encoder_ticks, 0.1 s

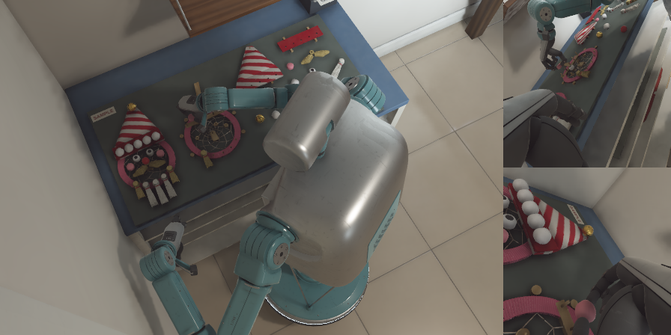R joints 47 10 -44 98 7 -91 44, 564 -66 49, 1 0 -100, 100 0 1, 10, tips 18 29 106, 18 64 108, 6 44 65. L joints -17 58 29 135 88 -77 -32, 330 310 107, 0 0 -100, -50 87 0, 96, tips 15 12 123, 21 -106 124, 4 -106 125. Torso joints 249. Base. Camera -78 497 1553, 23 -32 -92, -84 -55 -2
2588,2161,1553,3158,2130,1017,2551,10,18,29,106,18,64,108,6,44,65,1858,2711,2376,3588,3051,1175,1680,96,15,12,123,21,-106,124,4,-106,125,249,0,0,2048

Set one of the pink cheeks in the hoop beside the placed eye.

2557,2130,1515,3202,2085,974,2588,7,18,30,105,19,60,106,6,44,65,1858,2711,2376,3589,3051,1175,1680,96,15,12,123,21,-106,124,4,-106,125,249,0,0,2048
